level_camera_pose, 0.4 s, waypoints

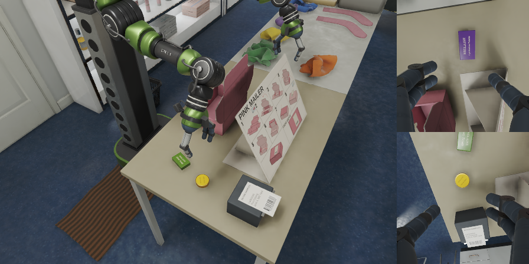R -32 632 536, 4 100 -3, 64 0 77, 67, tips 0 -43 146, 12 42 147, -12 42 147. L 354 633 1040, 1 100 0, 70 -1 -72, 75, tips 0 47 146, 12 -45 146, -12 -45 147. Base. Camera 1597, -4 73 68, 100 5 0
R492658384504600497564500577067t500500500i500500500m500500500 L589658510501600500570499428075t500500500i500500500m500500500 B500500500

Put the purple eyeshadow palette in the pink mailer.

L591657508497600496578500437076i500499500m500499500
